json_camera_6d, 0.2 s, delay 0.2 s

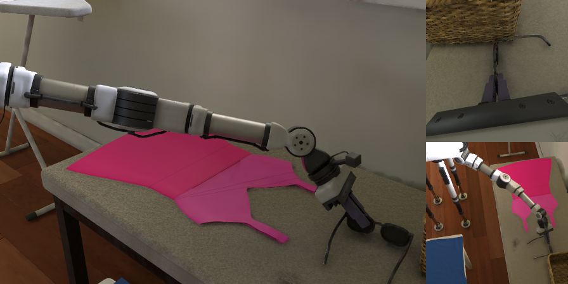R 330 170 986, 64 77 1, -47 40 -78, 6. Camera 1140, 0 -89 -45
{"arm": {"position": [0.330, 0.170, 0.986], "rotation": [0.610, -0.494, -0.620, -0.471, 0.403, -0.785], "gripper": 0.006}}

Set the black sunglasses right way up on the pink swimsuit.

{"arm": {"position": [0.319, 0.134, 0.978], "rotation": [0.610, -0.495, -0.619, -0.470, 0.403, -0.785], "gripper": 0.006}}
